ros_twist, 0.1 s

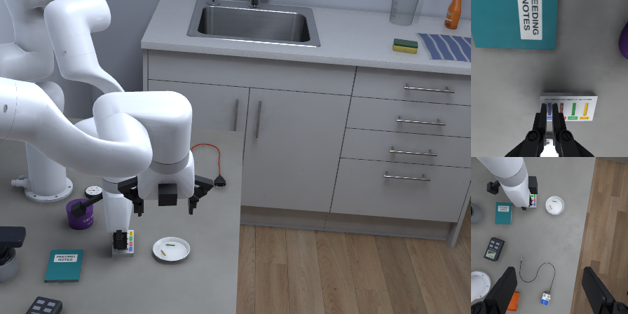R 383 -138 1089, -1 35 -94, 100 8 1, 89. L 276 67 848, 0 0 -100, -6 100 0, 8. Camera 401 -1117 1787, 9 85 -51, 100 -7 7

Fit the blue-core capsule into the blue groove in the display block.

right_twist: {linear: {x: 0.000, y: 0.000, z: 0.000}, angular: {x: 0.00, y: 0.00, z: 0.00}}
right_gripper: {position: 0.089}
left_twist: {linear: {x: 0.001, y: -0.004, z: 0.098}, angular: {x: -0.04, y: -0.06, z: 0.00}}
left_gripper: {position: 0.048}
